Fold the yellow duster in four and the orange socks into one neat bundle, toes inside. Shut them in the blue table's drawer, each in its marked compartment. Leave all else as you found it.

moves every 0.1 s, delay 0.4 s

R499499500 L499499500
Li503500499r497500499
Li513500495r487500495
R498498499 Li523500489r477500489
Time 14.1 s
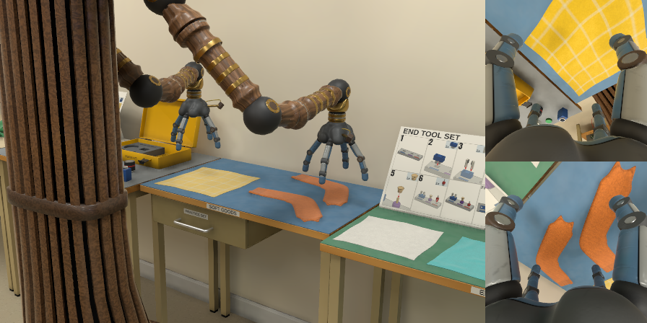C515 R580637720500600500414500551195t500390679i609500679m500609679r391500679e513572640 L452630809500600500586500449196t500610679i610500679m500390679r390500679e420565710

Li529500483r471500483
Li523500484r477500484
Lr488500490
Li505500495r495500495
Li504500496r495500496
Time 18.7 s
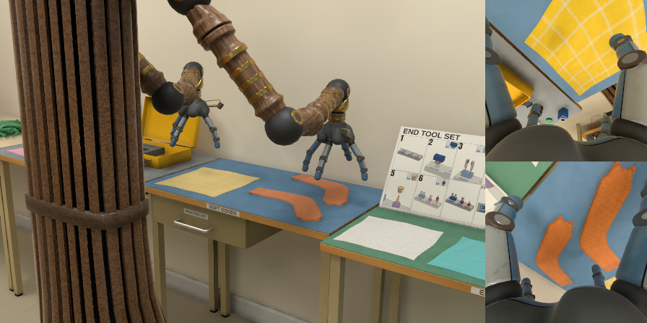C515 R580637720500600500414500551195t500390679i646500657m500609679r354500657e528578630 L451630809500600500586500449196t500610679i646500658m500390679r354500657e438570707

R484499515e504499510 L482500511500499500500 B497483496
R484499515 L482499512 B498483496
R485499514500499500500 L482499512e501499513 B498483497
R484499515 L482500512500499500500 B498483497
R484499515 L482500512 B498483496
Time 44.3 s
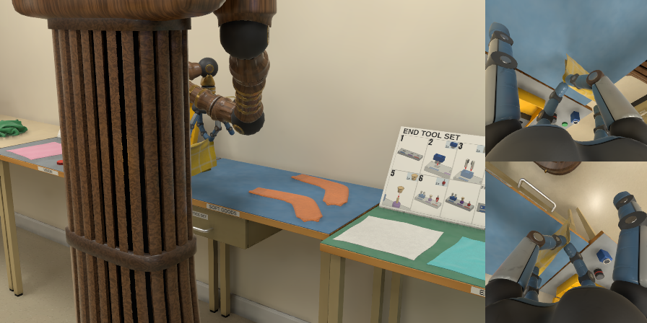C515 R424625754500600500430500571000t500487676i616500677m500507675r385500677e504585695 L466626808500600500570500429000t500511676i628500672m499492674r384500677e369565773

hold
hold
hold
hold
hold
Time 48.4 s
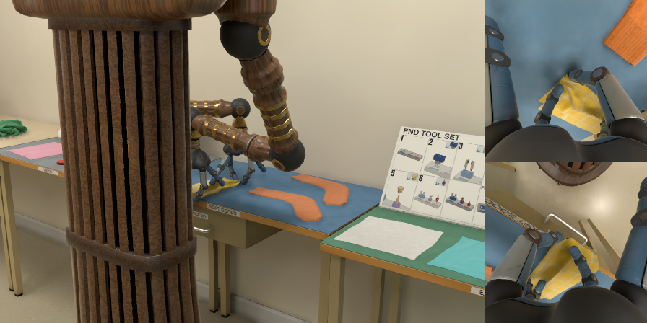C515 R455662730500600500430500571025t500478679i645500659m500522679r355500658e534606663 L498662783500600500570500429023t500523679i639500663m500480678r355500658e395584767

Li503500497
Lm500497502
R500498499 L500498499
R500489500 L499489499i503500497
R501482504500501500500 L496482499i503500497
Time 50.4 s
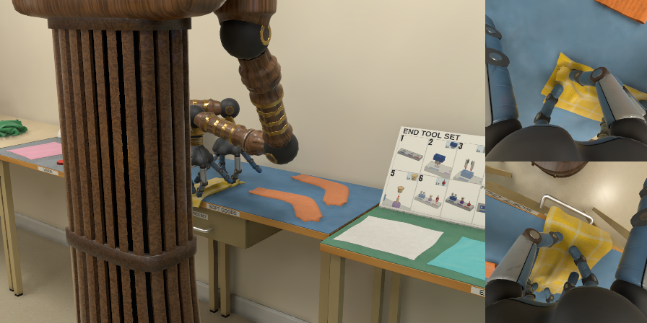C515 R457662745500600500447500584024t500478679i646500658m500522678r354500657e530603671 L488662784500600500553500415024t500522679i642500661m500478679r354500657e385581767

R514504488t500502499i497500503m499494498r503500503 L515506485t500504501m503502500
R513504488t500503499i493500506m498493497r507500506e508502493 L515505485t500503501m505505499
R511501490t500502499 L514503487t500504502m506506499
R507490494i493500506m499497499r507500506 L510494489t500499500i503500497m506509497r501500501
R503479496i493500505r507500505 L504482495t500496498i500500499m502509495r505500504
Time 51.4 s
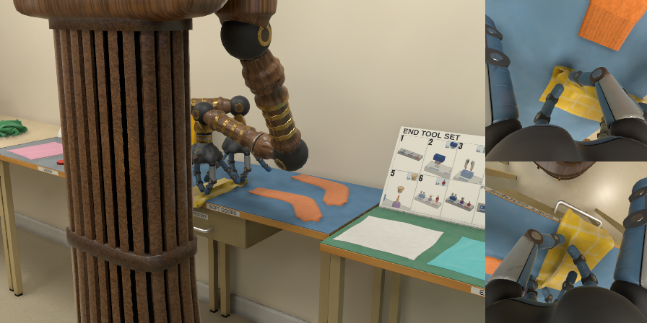C515 R466657738500600500447499585015t500483677i635500666m500517676r365500666e536606663 L497657778500600501553501415018t500519677i640500663m500482676r357500660e393582769

Rm500501500 Li502500498
Ri501500499
Li504500496
R505498496500499500500t500495500m500506500 L503498499t500505500m500494501
R516496491500497500500t500489500m500511500e520494497 L508495501500502500500t500511500m500488501
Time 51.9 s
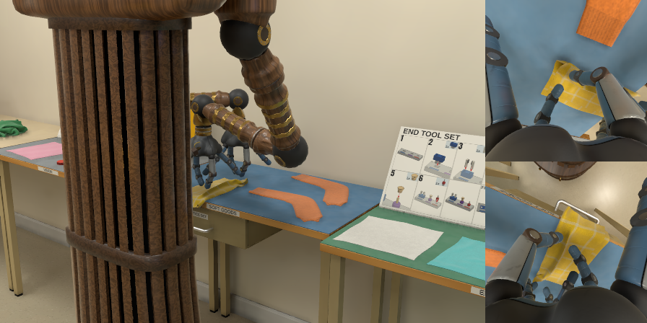C515 R465652738500600500447500584023t500478679i645500658m500521679r355500658e536604665 L496652778500600500554500416024t500522679i643500660m500479678r354500657e392579770

R528493486500494500500t500486500m500514500e540484498 L514491503500504500500t500514500i504500496m500486500
R540490482500492500500e555473497 L520488504500505500500i503500497
R546489479500491501500e563463495 L523487504500505500500m500494500
R548488477499491501500e559464488 L523487505501505500500t500501500
R548488476498491500500e547475479 L523486505501506500500
R548488476498490500500e539484471 L522486505500506500500i503500497
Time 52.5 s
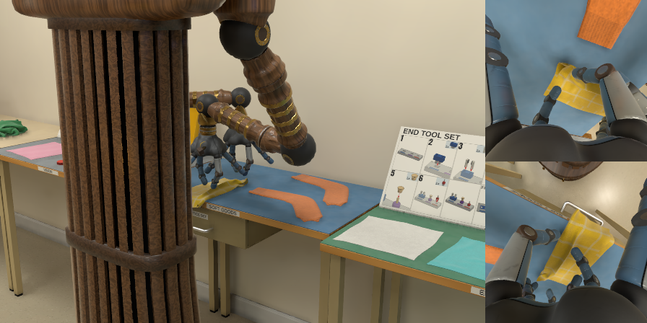C515 R472651735500600501442500582043t500468679i646500658m500531679r354500658e545601664 L499651779500600500551500414044t500532679i643500660m500469679r354500658e396578772

R548488477499490500500e536485468 L522486506500505499500
R548488477499491500500e534483466 L523486505500505499500
R548489478499491500500e532481466 L524486506501506500500i503500497
R549490480499490500500 L525488506501506500500
R547492485499491499500 L524491505500508499500i503500497
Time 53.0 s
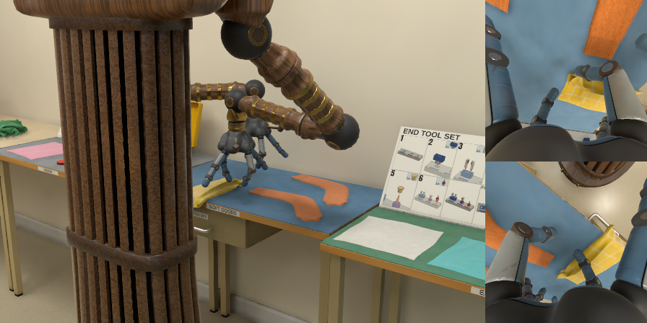C515 R498645723500600501429499570054t500463679i646500657m500536679r354500658e574587653 L512644782500600500541500409054t500537679i642500661m500463679r354500658e408571776

R541494492499493499500 L521494504500512499500i503500497
R533497497499495500500 L519496503500516499500i503500497
R528498501499496500500 L517498503501518500500i507500494e521487501
R525499503500497500500 L515500503501518500500e519488501
R524500504500497499500 L515501502500518499500i508500493e518492499
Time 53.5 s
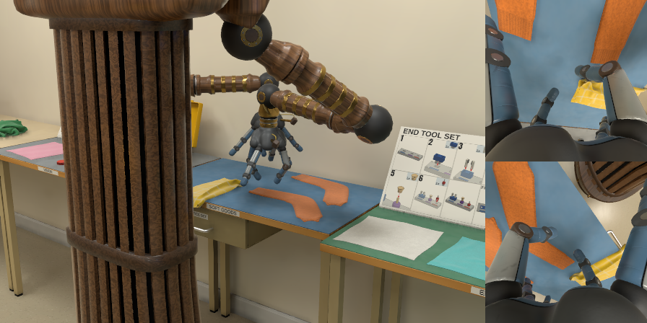C515 R524639713500600501417499556054t500463679i646500657m500536679r354500658e592577633 L526637786500600500530500404054t500537679i640500663m500463679r354500658e422565778

R524501505500498499500 L516501502500518499500i503500497e519493498
R524501507500498500500 L516501502500518500500
R524501507500497500500 L516502501500518500500
R524500507500497499500 L515502502501518499500
R523501507501497499500 L515502502501518499500
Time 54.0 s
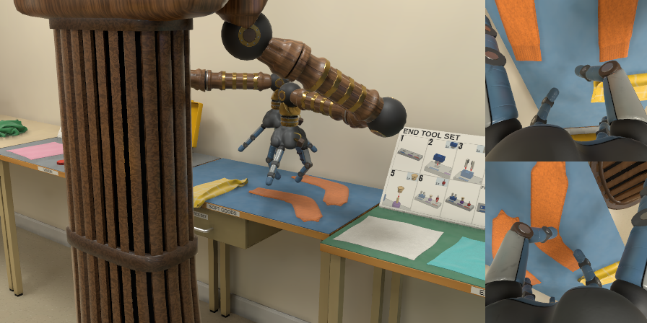C515 R541639713500600500413500549054t500463679i646500657m500536679r354500658e597570626 L536637788500600500496500400054t500537679i645500658m500463679r354500658e432559779

R523501507501497500500 L515502501500518499500
R523501507500497500500 L515502501500518500500e522492494
R523501507500498499500 L516502502501518500500
R523501507500498499500 L516501503501518499500
R522501507501497500500 L514501502500518499500
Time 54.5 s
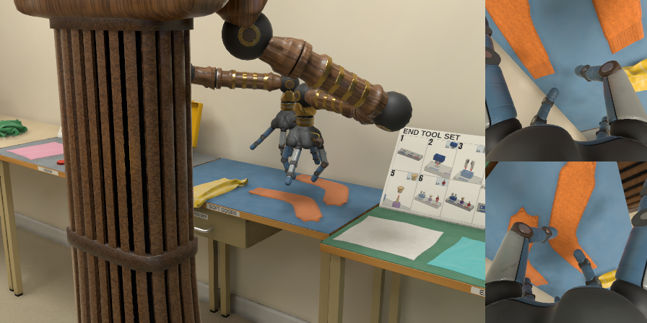C515 R555640718500600500410500544054t500463679i646500657m500536679r354500658e600566624 L546639789500600500461500408054t500537679i646500657m500463679r354500658e442556777

R519501506501497500500e499503500 L513502501500518500500
R517501505500497499500e498504502 L512503501501518500500
R516502505500497499500e500499504 L510503501501517499500
R515503505 L509503502500516499500
R516507505500499500500 L511508503500512500500
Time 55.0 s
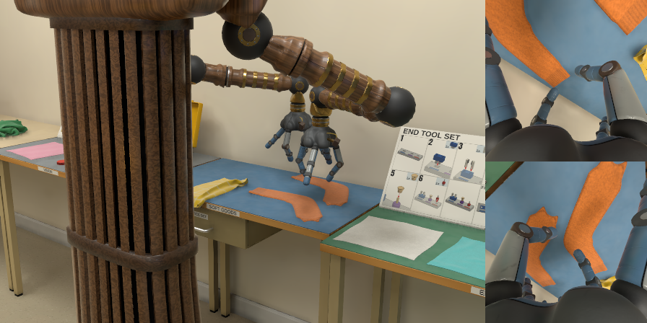C515 R568641722499600500408500539054t500463679i646500657m500536679r354500658e602563623 L555640790500600500431500427054t500537679i646500657m500463679r354500658e452553774

R519514507 L515514503
R518520507 L514520503
R513523505501500499500 L511523503
R506517503 L506518502
R501507500 L500507501
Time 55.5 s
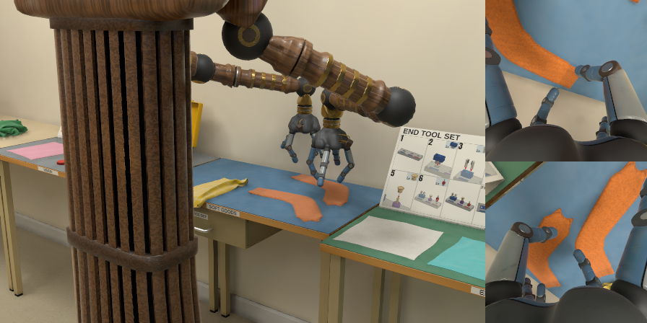C515 R578643725499600499406500535054t500463679i646500657m500536679r354500658e602563624 L562643792500600500412500452054t500537679i646500657m500463679r354500658e461552769

hold
hold
hold
L499500499
R499499500
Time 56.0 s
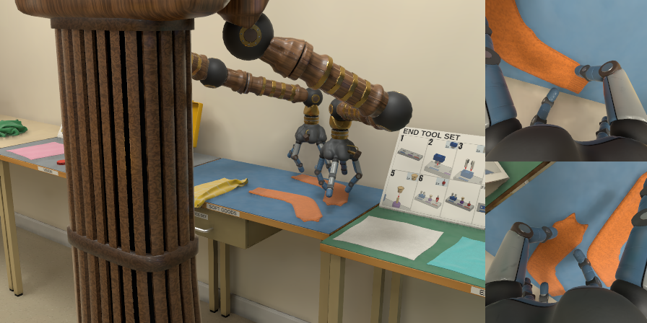C515 R585653727500600500406500534054t500463679i646500657m500536679r354500658e600567625 L568653793499600500412499452054t500537679i646500657m500463679r354500658e471555761

R498499501
hold
hold
R499499500
hold
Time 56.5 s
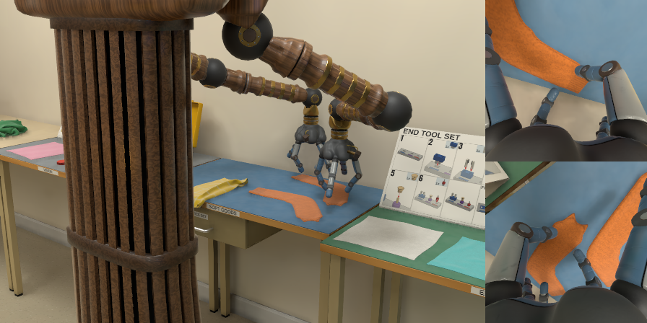C515 R585653727500600500406500535054t500463679i646500657m500536679r354500658e600567625 L568653793500600500412500452054t500537679i646500657m500463679r354500658e471555761

R499500501 L498500500
R499508503500499500500 L497507502
R498515506 L495515504
R498516506500499500500 L495516504
R498513505 L496512503
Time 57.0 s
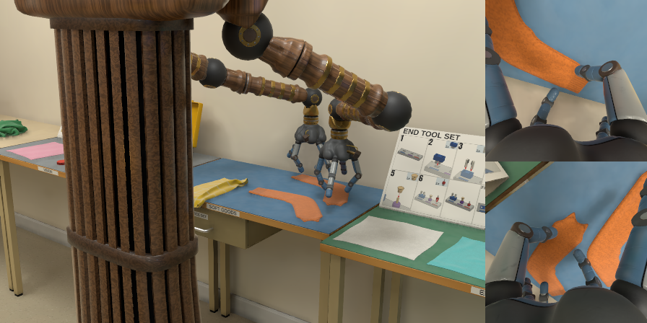C515 R584653728500600500406500535054t500463679i646500657m500536679r354500658e600567625 L568653793500600500412500452054t500537679i646500657m500463679r354500658e471555761

R499509502e497502507 L497509502
R499507500e498501506 L498507500
R499507500 L498506499
R498507500 L498506499
L497505499
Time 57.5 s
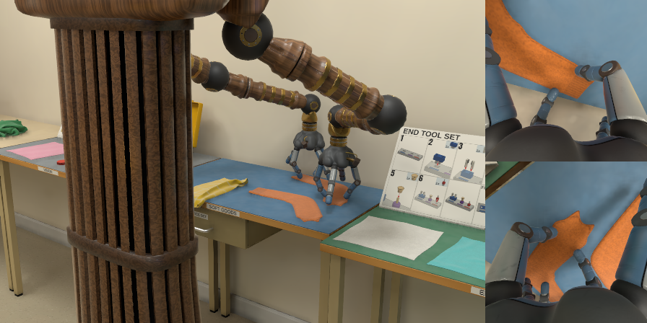C515 R584661730499600500406500533054t500463679i646500657m500536679r354500658e597570628 L566661796500600500412500452054t500537679i646500657m500463679r354500658e473558758

R498505500 L497505499500499500500
hold
Rt500503499i498500502m500495498r502500502 Lt500497500m500502501
Rt500507497i493500506m500489496r507500506 Lt500497499i499500501m500504499
Rt500511495i492500506m500483493r508500506 Lt500492497i494500505m500511496r504500503
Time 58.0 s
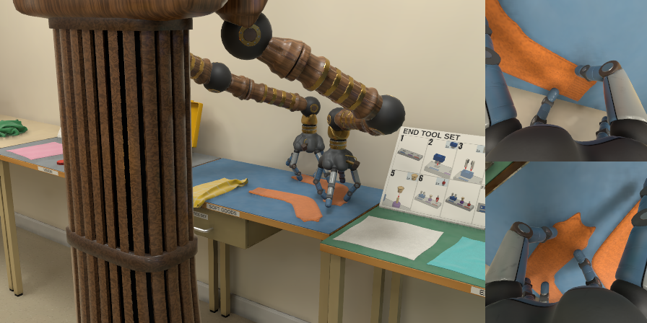C515 R584662730500600500406500533054t500463678i646500657m500537678r354500658e597570629 L567662796500600500412500452054t500537679i646500657m500464679r354500658e476558755

Rt500511496i492500506r508500506 Lt500487495i493500506m500517493r508500507
Ri492500506r508500506 Lt500488495i492500506m500516493r508500506
Ri492500505m500497499r508500505 L496502498i492500506r508500506
R496501500t500505499i492500505m500498500r508500505 Lt500495498i492500506m500505498r508500506
Ri492500505m500498500r508500505 Li492500505r508500505
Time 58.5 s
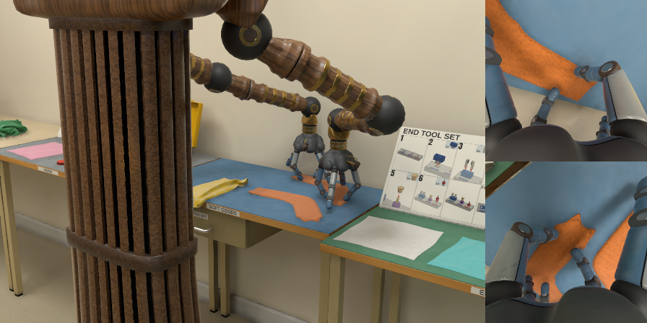C515 R585663730501600500406501533037t500468676i639500663m500525673r362500663e597570629 L567663796500600500413500452046t500533677i643500660m500468677r357500660e476558755

R497501500t500504499i492500505m500498500r508500505 Lt500498500i492500505m500502500r508500505
Rt500504500i492500505m500497500r509500505 Lt500498500i492500505r508500505
Ri491500504r509500504 Lt500497500i492500505m500502500r508500505
Rt500504500i493500503m500497500r507500503 Li491500505m500502500r508500504
Rt500505499i495500502m500497499r505500502 Lt500497500i492500504m500503500
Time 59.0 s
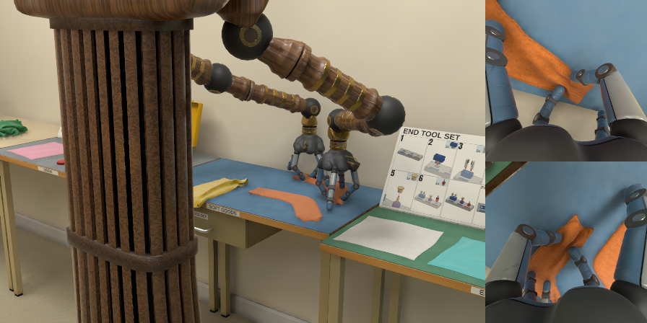C515 R585664730500600500406500533025t500475674i627500671m500519672r373500671e597570629 L567664796500600500413500451022t500523673i631500669m500482671r370500669e476559754

Rm500497499 Lt500497500m500503500r504500502
Rt500504499m500497499 Lt500497500i494500503m500503500r504500502
Rt500503499 Lt500496499m500503499
Rt500503499m500497500 Li495500502m500503499
Lt500497499m500503499
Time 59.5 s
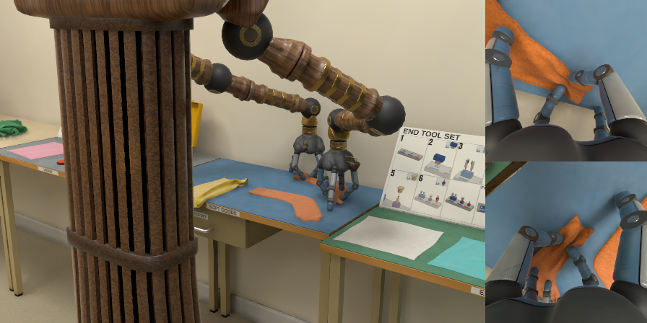C515 R585663731500600500406500533017t500479674i617500676m500515672r382500676e597570629 L567664796500600500413500452017t500521674i622500674m500484672r381500675e476559755

Rt500502500
Rt500502500m500497499 Lt500498500m500502500
Rt500502500 Lm500502500
Rt500503499m500497499 Lt500498500m500502500
Lt500497499m500503499
Rt500502500m500498500 Lm500503499
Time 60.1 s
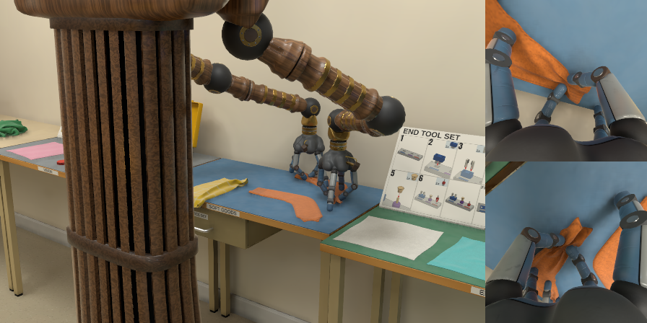C515 R585664731500600501406500533009t500483674i616500676m500512671r383499676e597570629 L567664796500600500413500451008t500516673i619500675m500489671r382500676e476559755

Rt500502500 Lt500497499m500503499
Rm500498500
Rt500503499m500497499 Lt500498500
Rm500496499 Lm500503500
Lt500498499m500503499
Rt500503499 Lt500497499m500504499
Rm500496498 Lt500496499
R497494498 L496494498
R495483496t500504499 L495482496m500504498e490492512
R495471495 L494471495t500496498m500505497e485487518
R495465495 L493464494e486487517
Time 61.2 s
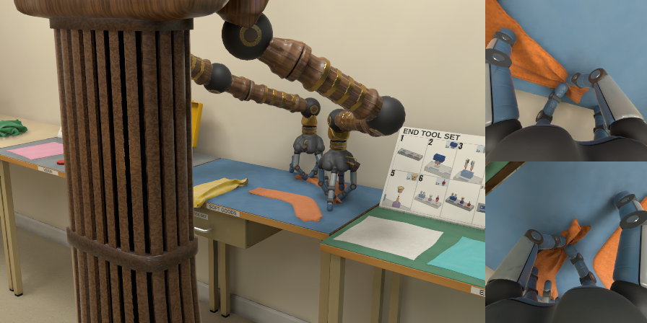C515 R585664731500600500406500533002t500487674i616500676m500508672r383499676e597570629 L567664796500600500413500451001t500513674i619500675m500492672r383500677e476559755

R494465493t500504498m500495497 L491464491e486488516
R492468490 L490467488t500496498
R490473486499498500500 L485471483499499500500
R487478481499496500500m500494497 L479477475499496500500
R485485477500494500500e505493485 L473484469499493500500e472502514
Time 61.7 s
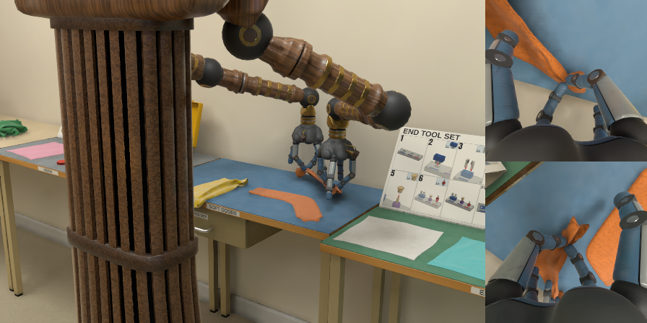C515 R583651729500600501406500533001t500488674i616500677m500508672r384500677e600566626 L565651793500600501413501451000t500512675i616500677m500492672r384500677e467555764

R484492474500494500500e504496483 L469492465499492501500m500506497e472506511
R483497472499494501500e502500483 L467497463499492501500e473510508
R483500472499493501500e501501483 L468500462499492501500e474512505
R484500474499493500500 L469500464499492501500t500495498e477512503
R484500475499494500500 L470500465498492500500e478512502
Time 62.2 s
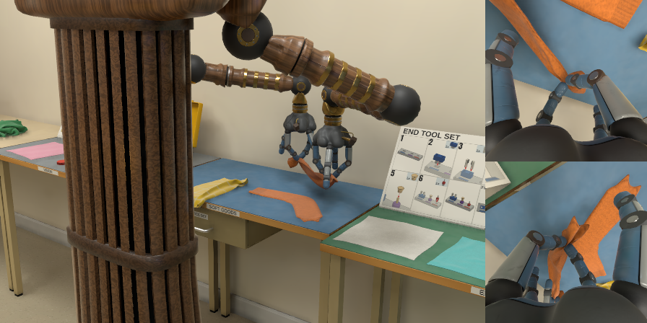C515 R577639718501600501404500527001t500488675i616500677m500508673r384500677e603561618 L554639781501600501416502445000t500512675i616500677m500492672r384500677e452552774

R486500478499496501500 L474500470499494500500e482510501
R489499484500497501500 L480500478499496501500t500495497m500507496e490507500
R493499491500498500500 L488500487499497501500
R497499497499499500500
L498500499
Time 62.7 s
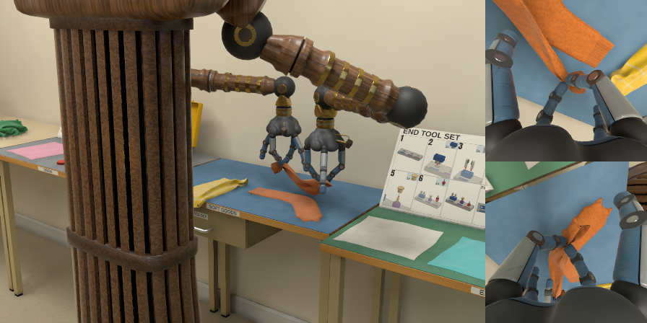C515 R568639704500600500401500515001t500488675i616500677m499508673r384500677e604561607 L538639761501600501426502433000t500511675i616500677m500492673r384500677e435558778

hold
hold
R499499499
hold
L498499500
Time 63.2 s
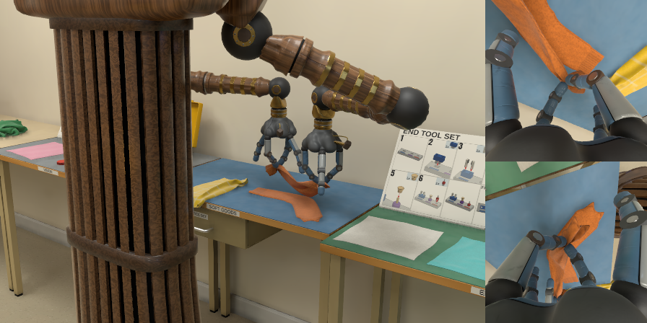C515 R566639700500600500401500513001t500488675i616500677m499508673r384500677e604561604 L534639756500600501428501431000t500511675i616500677m500492673r384500677e431561778

hold
hold
hold
hold
R493510496 L494510498
R488520492 L489520496
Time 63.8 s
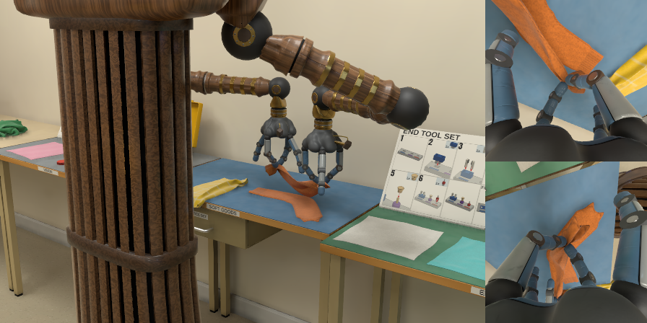C515 R566639700500600500401500513001t500488675i616500677m499508673r384500677e604561604 L533639756500600500428500431000t500511675i616500677m500492673r384500677e431561778

R486522491 L487522494
R486520491 L487520494
R486519491 L486519493e492509497
R486518492 L487517493e492507498
R487517493 L486517492
R487516493 L487517493
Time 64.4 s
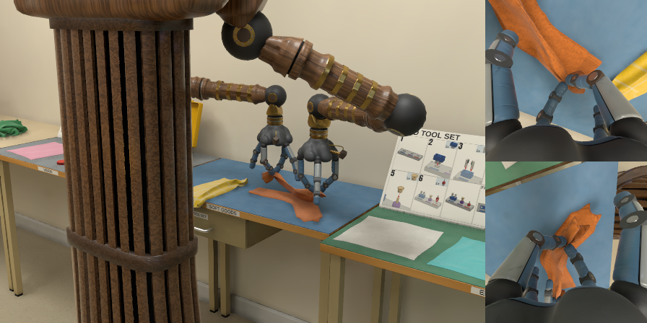C515 R562647697500600500401500512001t500488675i616500677m499508673r384500677e602565602 L529647754500600500428500431000t500511675i616500677m500492673r384500677e428565777

R488515493 L488516494
R490514495 L490514494
R494512497 L494512497
R497509498t500504498 L497509499m500507496
R499505499t500497500i507500497m501503500r492500497 L498505500t500502500i508500497m500498500r493500496
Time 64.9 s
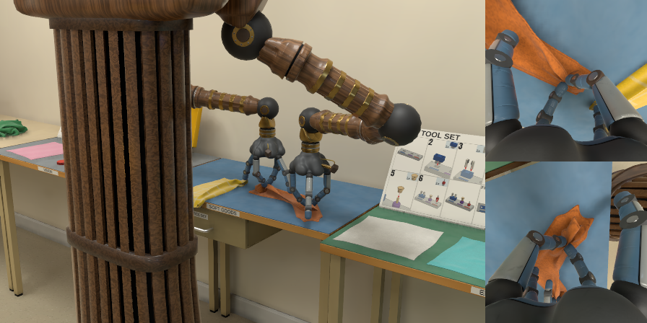C515 R555657693500600500401500513001t500488675i616500677m499508673r384500677e599571600 L523657751500600500428501431000t500511675i616500677m500492673r384500677e423570775

Rt500484503i517500491m501518504r484500491 Lt500516502i517500491m500483504r483500491
Rt500479504i523500487m501528506r478500487 Lt500519503i522500487m500472506r479500487
Rt500477504i516500489m500526506 Lt500524504i516500489m500471506r481500488
Rt500482503i515500489r487500491 Lt500520503i513500490m500477504r487500490
Rt500485502m500509501r491500492 Lt500515502i509500492m500482503r490500492
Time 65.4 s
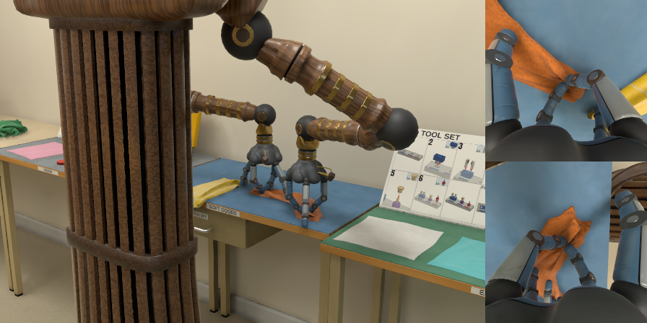C515 R553663692500600500401500513004t500486675i620500675m500509673r380500675e597574600 L521662750500600500428501431002t500512675i621500675m500491673r380500675e420573774

L500501500t500502500m500485503
R500499500t500490501m500504500 L500499500t500500499m499484502
R500488500t500489501m500504500 L500488500t500500499i501500499m499483502e503493504
R500476500t500491501r499500500 L499476501t500502500m499485502e502488507
R499470499t500500501 L497469501m500497501e500486508
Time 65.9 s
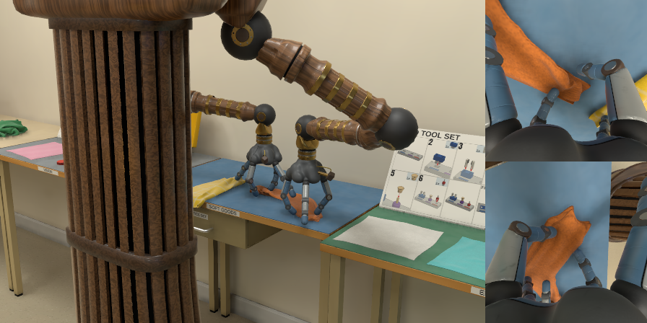C515 R553662692500600500401500513058t500460678i645500658m500538679r357500660e597574600 L520662750501600500428501431060t500543679i644500659m500463677r355500659e420573774

R499471499t500506500 L495469502m501507500e498487507
R499478499500504500500t500507499 L492476504500504500500m501510499e496487507
R499487500500509500500t500505499 L490484506500509501500m500508499
R500494500500514500500 L489489508499513501500
R500497500500517500500 L488492509499516500500
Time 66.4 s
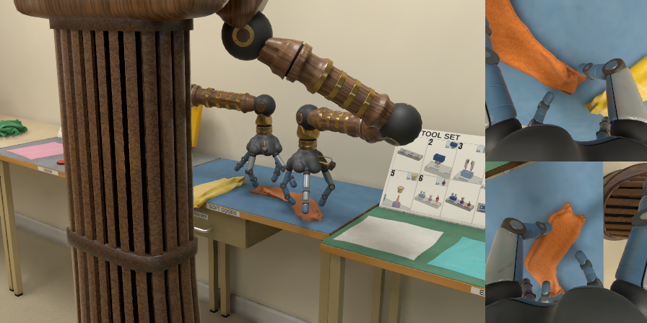C515 R553652692500600500401500513072t500451680i646500658m500542679r353500657e599571600 L520652750501600501428501431076t500543679i646500657m499447680r354500657e420569777

R499500500500517500500 L486494510500517500500
R499501500499517500500 L483495511500516500500
R500501499499518500500 L483495511500516500500
R500501499500518499500 L483494512500517500500e487484507
R500501499500517499500 L484494512500517501500
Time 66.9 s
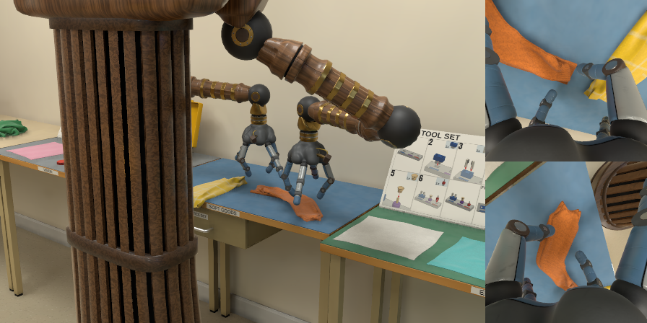C515 R553647692500600501406500535066t500457678i646500658m500543679r354500658e598572598 L515645754501600500414501449067t500543679i646500657m500457679r354500657e415562780

R500501500500517500500 L483495511500516501500
R500501500500517500500 L484495511500516500500
R500501500500517500500 L483494512500516500500
R500501499500518499500 L483495511500516500500
R500501499500518499500 L483495512500517500500
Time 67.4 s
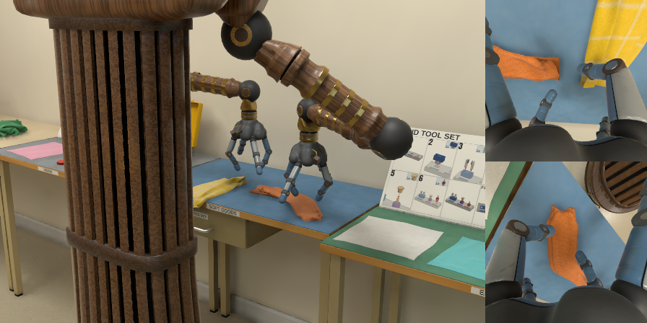C515 R554648692500600500424500565066t500457678i646500658m500543679r354500658e593579596 L506642761500600500402500479067t500543679i646500657m500457679r354500657e406555784

R500501499500517500500 L484494512500517500500e488484504
R501502499500517500500 L484494511500516501500
R501501499500517500500 L484495511500516501500
R500501499500517500500e497503501 L484495512500516500500
R500501500500517499500e504495503 L483494511500516500500
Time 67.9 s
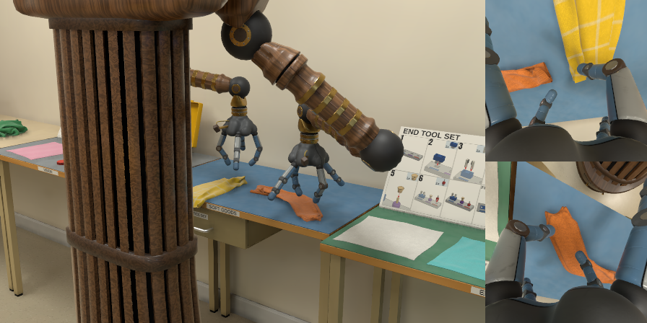C515 R554649692500600500451500587066t500457678i646500658m500543679r354500658e587587594 L497639768501600500401501512067t500543679i646500657m500457679r354500657e397548786

R500501500500516499500 L484494510500516500500
R500501499500513500500 L488496509500513500500
R500500499500510500500 L490497506500509500500
R500500499500508500500 L493497504500506500500
R500500499500505500500 L495498503500505500500
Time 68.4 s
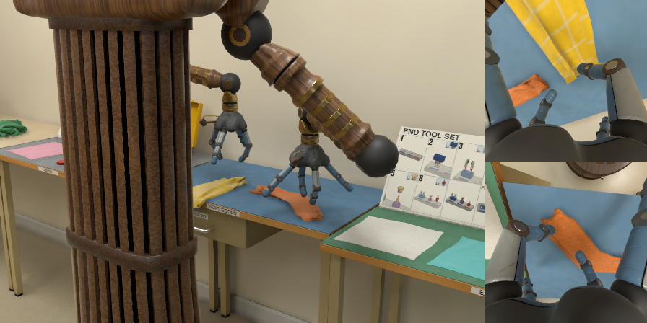C515 R555650692500600500482500598066t500457678i646500658m500543679r354500658e584590593 L488637774500600500409500543067t500543679i646500657m500457679r354500657e388540787

R500500499500502500500 L497499501
R500499499500501500500
L499499499
hold
R499500499 L498500498t500497500m500502500
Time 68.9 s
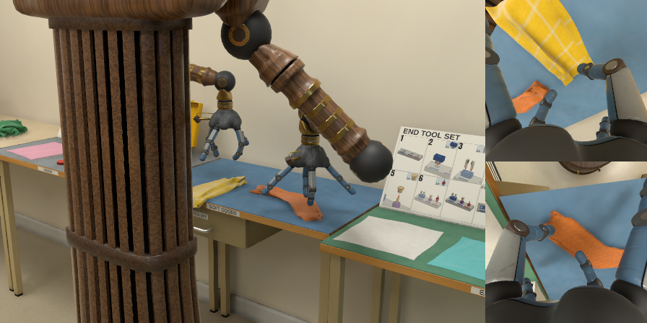C515 R555650692500600500498500600066t500457678i646500658m500543679r354500658e581593592 L484635778501600500417501556067t500543679i646500657m500457679r354500657e384537787

L493506493t500492500m500508500
L486513487t500488500m500512500
L482517484t500488500m500512500e490508496
Re503498502 L480518483t500488500m500512500
L480519483t500498500m500506500
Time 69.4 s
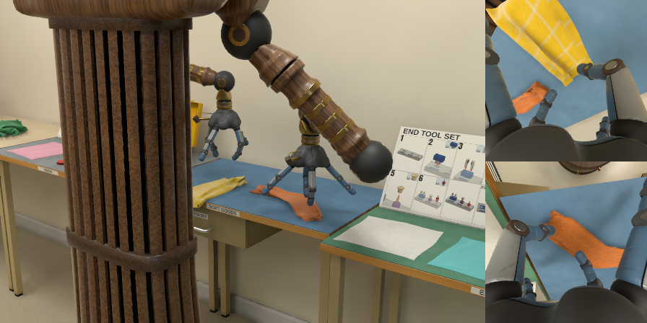C515 R555650692500600500499500600066t500457678i646500658m500543679r354500658e581594592 L483636777501600500417500556064t500541679i646500657m500458679r354500657e383536787

L480519482t500496498i498500502m500507497r502500501
L480519482t500497500i501500500m500502500r501500500
L480518483t500499500m500501500
L481518483t500497498i497500503m500506497r502500502
L483518484t500498500i499500500m500501500r499500499
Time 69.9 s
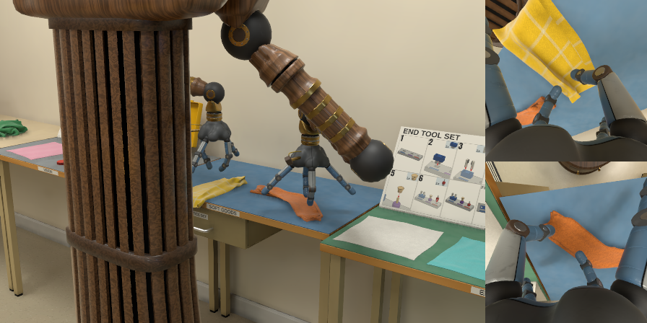C515 R555650692500600500499500600066t500457678i646500658m500543679r354500658e581593592 L473646769501600500417501556034t500527679i646500657m500473679r354500657e376541784

L489516489t500499500m500501500r499500500
L494513494t500496499i499500500m500506498r503500503
L497512497500500501500t500491495i497500502m500514493r508500506
L499512499t500502501i506500495m500498501r499500499
L500509499t500500501i507500494m500499501r498500498
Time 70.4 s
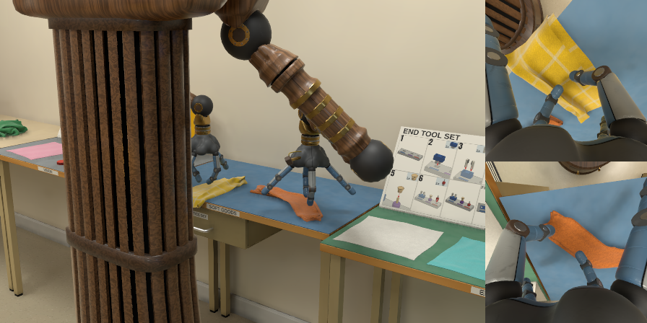C515 R555650692500600500499500600066t500457678i646500658m500543679r354500658e581593592 L463657760501600500417501556026t500522678i643500661m500477677r356500658e368548780

L499506499t500505504i509500492m500493505r494500495
L497504500t500501501i504500497m500500501r499500499
L496504502t500497499i497500503m500506498r505500504
L491504505t500495497i492500506m500510495r508500506
L488502507t500498499i490500508m500507497r508500506
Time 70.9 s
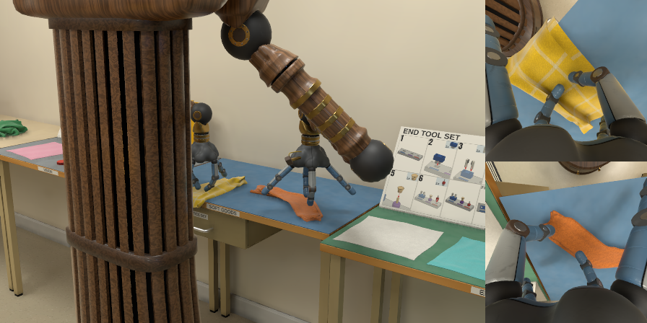C515 R555650692500600500498500600066t500457678i646500658m500543679r354500658e581593592 L462663759500600500417500556019t500519677i643500661m500481676r356500659e368552778

L491493506t500502501i492500506m500502499r508500506e494490501
L496482503t500504503i499500501m500498502r507500505e497485504
L502475501t500508503i505500496m500491503r501500501
L507473503t500518503i505500496m500479504r492500494
L517472509t500524503i511500491m500473504r488500491
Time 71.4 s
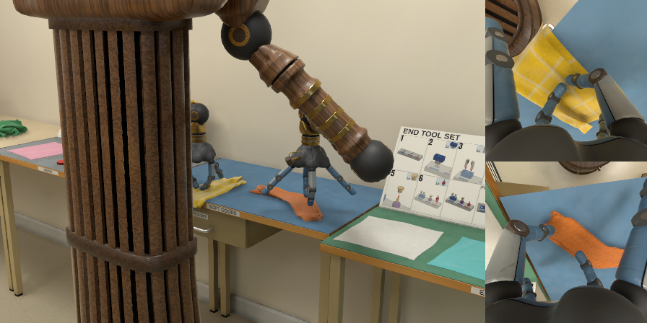C515 R555650692500600500499500600066t500457678i646500658m500543679r354500658e581593592 L459663762500600500417500556006t500513674i633500668m500488673r363500664e365551778

L526471515t500519501m500478502r490500492
L531470518i510500492m500487501r494500495
L531471517i506500495
L525476513i505500496e521488509
L517483509i505500496e517489507
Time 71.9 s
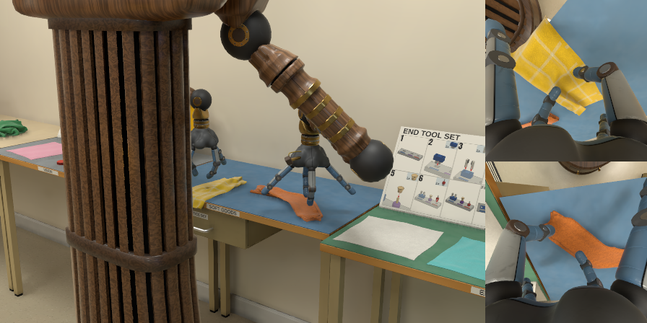C515 R555650692500600500499500600066t500457678i646500658m500543679r354500658e581593592 L464649765500600500417500556051t500536679i635500667m500466678r358500661e366543780

L508491504i505500496
L502497500i505500496
hold
hold
Li502500498
